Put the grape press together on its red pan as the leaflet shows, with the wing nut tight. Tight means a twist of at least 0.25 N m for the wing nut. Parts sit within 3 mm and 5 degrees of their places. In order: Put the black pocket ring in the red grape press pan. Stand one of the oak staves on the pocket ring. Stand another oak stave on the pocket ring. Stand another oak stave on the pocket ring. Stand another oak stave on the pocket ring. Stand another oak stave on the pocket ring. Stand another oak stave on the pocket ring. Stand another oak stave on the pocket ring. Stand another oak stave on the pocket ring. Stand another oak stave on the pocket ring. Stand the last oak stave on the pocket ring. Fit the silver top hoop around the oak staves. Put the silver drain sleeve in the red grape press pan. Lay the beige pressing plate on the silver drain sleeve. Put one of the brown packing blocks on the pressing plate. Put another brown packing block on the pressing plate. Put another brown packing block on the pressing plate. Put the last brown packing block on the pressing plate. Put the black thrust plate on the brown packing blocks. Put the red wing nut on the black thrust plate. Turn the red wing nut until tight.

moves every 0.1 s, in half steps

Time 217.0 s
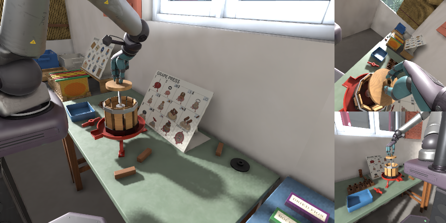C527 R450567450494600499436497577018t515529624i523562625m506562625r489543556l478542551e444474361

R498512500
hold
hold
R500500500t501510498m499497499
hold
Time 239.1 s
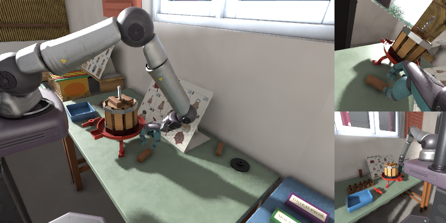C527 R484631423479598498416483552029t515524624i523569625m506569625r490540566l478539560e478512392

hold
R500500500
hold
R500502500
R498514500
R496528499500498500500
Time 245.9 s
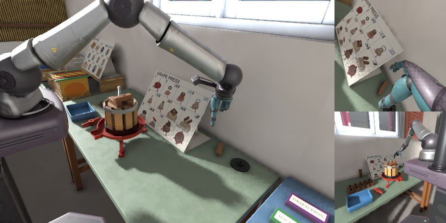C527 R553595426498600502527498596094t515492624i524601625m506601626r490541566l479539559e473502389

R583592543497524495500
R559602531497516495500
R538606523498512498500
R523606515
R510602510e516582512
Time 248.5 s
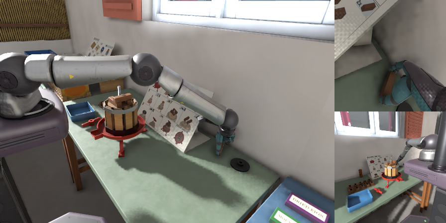C527 R566636433501600500540500592075t515502624i523592626m506592625r490540562l479540556e483540395

R498390500l500500498
R498360500t500516500m500490499r500500497l500500498
R498342500t500514501i500495501m500491500l500500498
R496334499r500501497l500501498e471392510
R496332499t500513501m500492500l500501498
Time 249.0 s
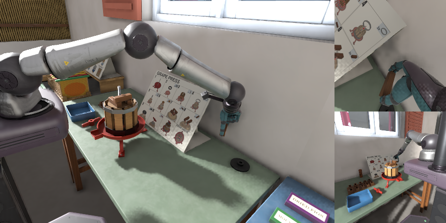C527 R566608433501600500540500592075t515501625i524592626m506592626r490541558l479540553e480520396

R492330500500498502500t500516500i499494500m500491499
R481332502500490500500t500517500i499493500m500490499r499501499l500501499
R464336505500480500500r499501499
R436352511500460500500
R408374517500442502500r500501499
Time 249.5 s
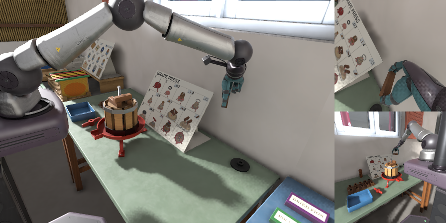C527 R560576434501600500528500596075t515502625i523592626m506591625r490542557l478541551e472502396

R383408520500426502500
R368438523500418502500
R362464523500414502500
R360478525500410502500e463456510
R358486524500410502500
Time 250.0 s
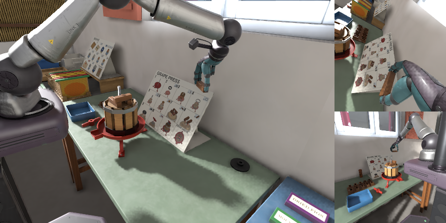C527 R534565439501600500471501596075t515502625i523592626m506591625r490543556l478541551e464489395

R357490526500410502500
R358490524500410502500
R357490526500408502500
R358490524500408502500
R358490524500410502500
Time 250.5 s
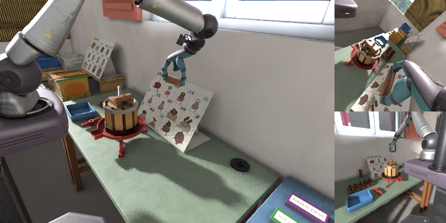C527 R506562444501600500420501561075t515502625i523592626m506591625r490543556l478541551e455481398

R360490525500410502500
R358490524500410502500
R357492526500410502500
R358492524498410502500
R358490524498410502500t499517500i500494501e441470526
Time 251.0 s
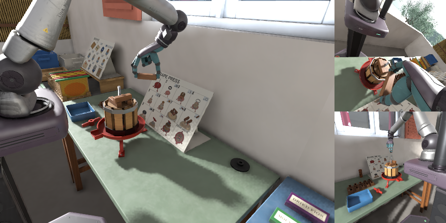C527 R478560450501600500400501503075t515502625i523592626m506591625r490543556l478541551e444473402

R360492525498410502500e439474526
R362504525500412502500
R368522523500416502500
R389548519500428502500
R415570514500444502500
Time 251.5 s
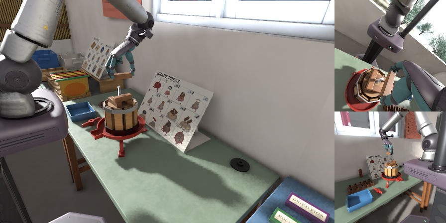C527 R452564455501600500415501447075t514502625i524592626m506592625r490543556l478541551e434469407

R443582508500464502500
R465586503500478500500
R482580500
R490572498500494500500
R496548499
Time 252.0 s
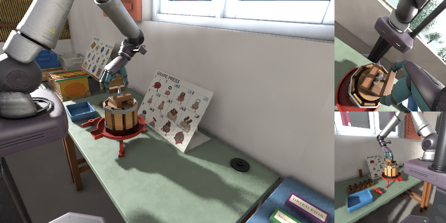C527 R446581456500600499423500436075t514502625i524592626m506592625r490543556l478541551e437474413

hold
hold
hold
hold
R504504493503502503500
R507508487507502504500t501513500i500495500m500492499
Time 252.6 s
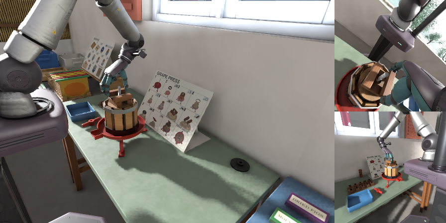C527 R446583455500600500423500436075t514502625i524592626m506592625r490543556l478541551e439475414

R507512485507502504500t500504500i500498500m500497500
R504510491505500503500t500499500i500501500m500501500
Rt500497500i500504500m500503500
R500504498m500503500
Ri500502500
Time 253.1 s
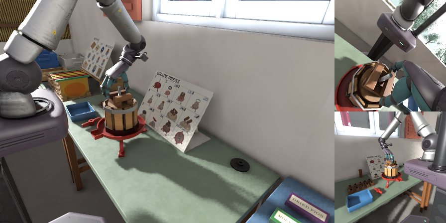C527 R447585454498600503423500437082t515498624i524595626m506595625r490543556l478541551e440475413

Rt500499500m500503500r500499502l500499502
Rt500499500r500497503l500499504
Ri500501500r500498506l500499503
R498488498t500499500r500499504l501499505
R498468498r500500503
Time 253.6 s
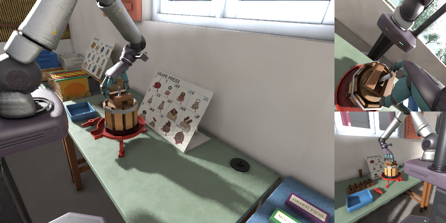C527 R447584454498600503423500437085t514497624i524597626m506597625r490540562l478540556e440475413

R498446498r500500502l501499504
R500428498r500500502l500500502
R500426498r500500502
R500432498r500500502l500500501
R498450498r500500502
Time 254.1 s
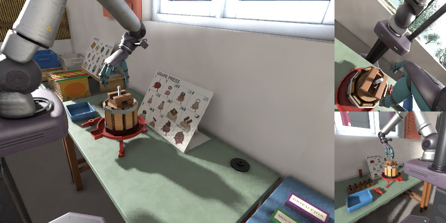C527 R447571454498600503423501437085t514496624i524597626m506597625r490540565l478539559e435470408

hold
hold
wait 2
Ri500501499
Rt501499500i499502499m500494499
Rt501496500i496505499m499473492
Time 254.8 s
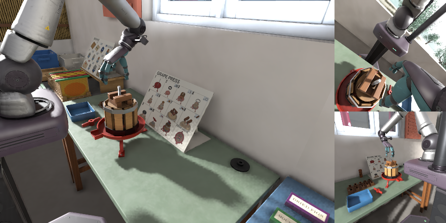C527 R447568454498600503423500437085t515496624i523598625m506593625r490540566l479539560e434469407

Rt500494499i493507499m499453471
Rt500493499i493507499m500456455
Rt500495499
hold
Ri499500500m501498493
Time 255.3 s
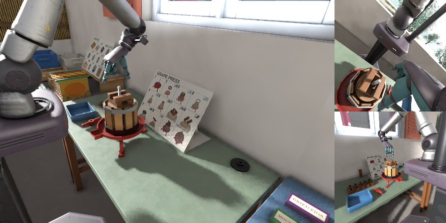C527 R447568454498600503423500437071t515488623i516604624m506544579r490540566l479539560e434469407

Rm500499495
R500496498m500500496
R507484495500506500500
R517474489500516500500
R538486476500532500500
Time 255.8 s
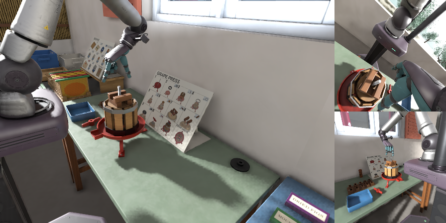C527 R448566453498600503420500440072t515488623i515605624m506544575r490540566l479539560e434469406

R557508463500548500500t500505501i500495501e510498482
R580532450500566500500t500511501i500489501
R592546442500578500500t500513501i500487501
R602552436500584500500t500512498i500487494
R604554435500586500500t500511493i500487487
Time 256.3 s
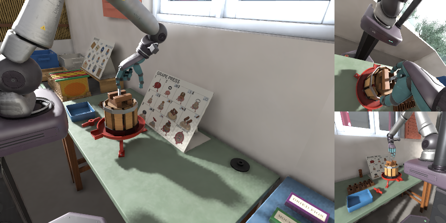C527 R465573443499600503401500484047t515503624i515588622m506544575r490540566l479539560e439470402

R604556435500588500500t500512485i500487483
R604556435498588500500t501511485i501491488
R604556435498588500500t500504491i501496494
R606554437500588500500t500501497i500501500
R607554441500588498500t500507497i500496499m500500498r500500499l500500499
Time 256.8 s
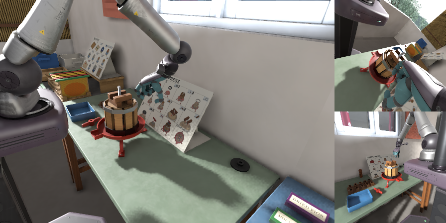C527 R486584430501600502411499545031t516515609i516577608m506544575r490540566l479539560e450476395

R608554446500588498500t500502500i500497499m500500499r500501500
R609554450500588500500t500505500i501493498m500500497r500501498l500500498e547538473
R611554452500588500500t500499499i500502500m500500501r500500501l501500501
R612554457500588500500
R613556459500588498500
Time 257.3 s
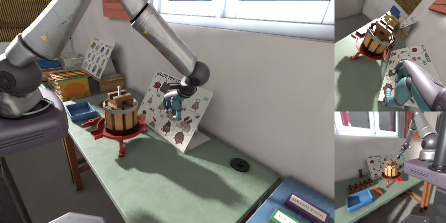C527 R509596421501600501454500589027t516518607i516575607m506544574r490540566l479539560e460484389

R614556465500588500500
R615554468500588500500
R619554473500588500500
R617554478500588498500
R619554481500588498500
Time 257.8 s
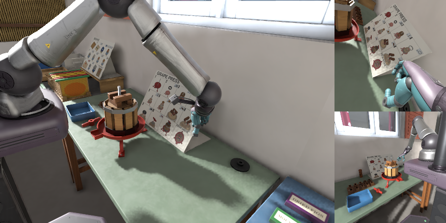C527 R533607414500600500514500599027t516518606i516576607m506544574r490540566l479539560e468494385

R620554485500588498500e533552515
R621552487500588498500
R621554491500588498500
R622554494500588498500
R622554494500588500500
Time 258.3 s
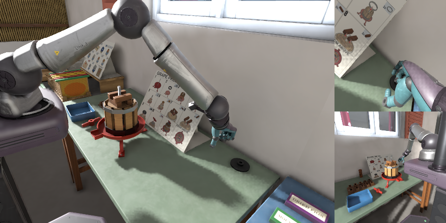C527 R558618411499600500569500573027t516518606i516576607m506544574r490540566l479539560e475506389

R622554494500588500500
R620554493498586498500
R611554496499580496500
R596554500499568496500
R566558506501546496500
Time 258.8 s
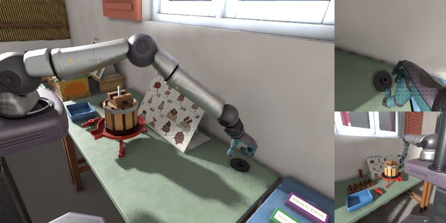C527 R580630408499600500597501525027t516518606i516576607m506544574r490540566l479539560e480528404

R537562510501526496500
R514548509500512498500
hold
hold
hold
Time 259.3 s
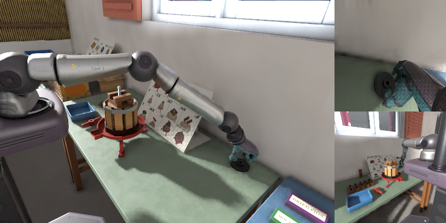C527 R584637410500600501599500517027t516518606i516576607m506544574r490540566l479539560e481541407

hold
R498510500498500498500t500504500i500496501
R498522500t500503500i500497500r500500499l500500499
R496530499i500497500r499500500l499500500
R498530500t501503499i501496499m500500499r500500499l500500499
R498520498t501501500i500499500m500499500r500500501l500500501
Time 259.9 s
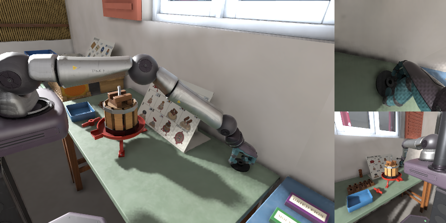C527 R583641410500600500599500517022t516521606i517572607m506544574r490540566l478539559e481544407

Rt500502499i500496499m500500499r500500499l501500499
R498502498t500499501i500501501m500500501r500500501l500500501
Rt500504501i500496501
Rt501504501i501496501
Ri501495500
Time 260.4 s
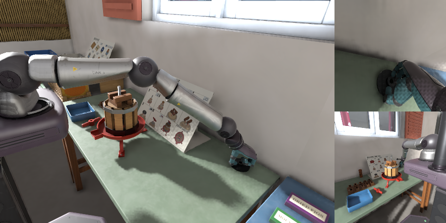C527 R584643410501600500599499517016t517525607i517568608m506544574r490540567l478539560e481546407

Rt501503500i501495500r500500499l500500499
Ri500495500
Rt500499499i500498499
Rt500504497i501494497m500500497r500500498l501500498
Rt501510496i502490495r500500497l501500497
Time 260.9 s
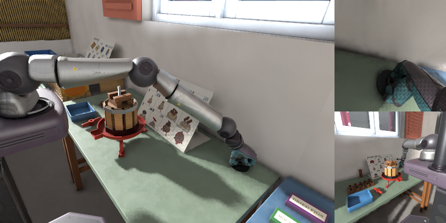C527 R584643410501600500599499517013t517526606i518565607m506544573r490540565l479539558e481546407

Rt501512496i502489495m500500497
Rt501512496i502487495m500500497r500500497l501500497
R498494500t501513495i502487494m500500497r500500497
R496466501m500500497l501501498
R492434500i502487493m500500497r500500497l500500498e492440519
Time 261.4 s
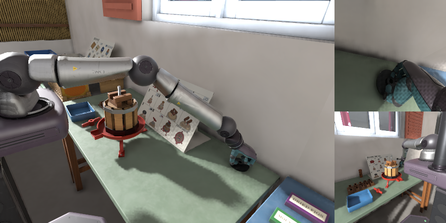C527 R583641409500600500599500517011t518528607i518565608m506544568r490540561l479540555e481545407

R479402504
R460388506m500500497r500501497l500500498
R430392511
R404402516t499512495i503486493m500500497l500501498
R383414520
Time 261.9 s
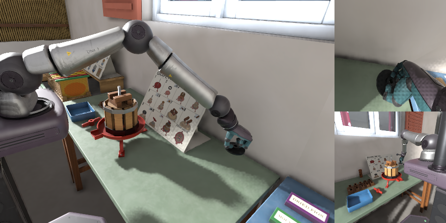C527 R572621411501600500599499517011t519528607i518565609m506544564r490541557l479540552e476520411

R373422521m500501498r499501499l500501499
R368426523
R368428525
R369428529i502486492r500502499l500501500
R370426533
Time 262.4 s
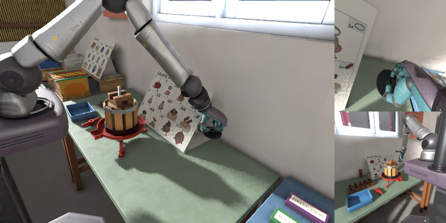C527 R547606416501600500599499517012t518528607i518565609m506545563r490542556l478541551e462491407

R373426540
R375426547
R380428552
R385428559
R392430565500500502500
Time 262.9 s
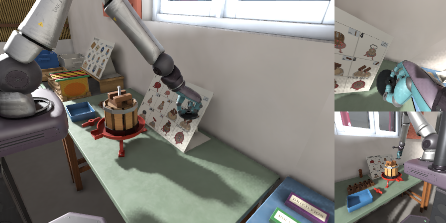C527 R523591427501600500599499517012t518528607i518565609m506545563r490543556l478542551e440475412

R396430572
R400428576
R402426583
R406426586
R407426588
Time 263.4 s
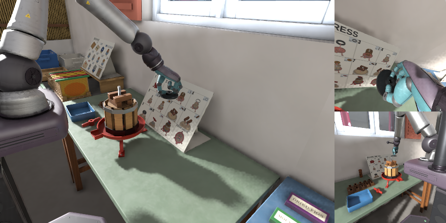C527 R503578443500600500599500517012t518528607i518565609m506545563r490543556l478542551e409472429

R410428587
R415432582
R430444567
R451458549
R472474527
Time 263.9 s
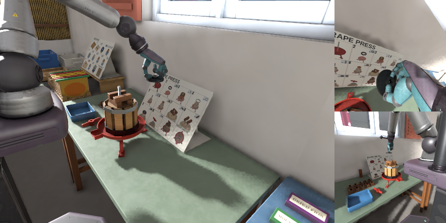C527 R488567457501600500599499517012t518528607i518565609m506545563r490543556l478542551e384476435

hold
hold
R500496500
hold
hold
B497501500
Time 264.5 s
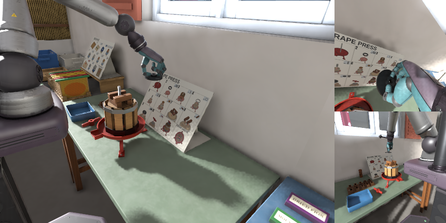C527 R487566458500600499599500517012t518528607i518565609m506545563r490543556l478542551e381477436

B488506500
B473513500
B460519500
B451522501
Rt498511495i502486491 B448524501
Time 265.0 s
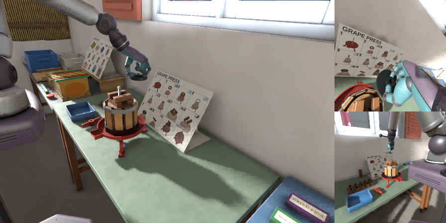C527 R468566454500600500599500517012t518528607i518565609m506545563r490543556l478542551e365477432

B450523500
B458520500
B470514500
B485507500
hold
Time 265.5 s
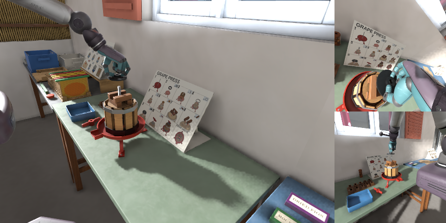C527 R449565450501600500599499517012t517528607i517565609m506545563r490543556l478542551e344477428

hold
hold
hold
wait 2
R499496496
R497496493
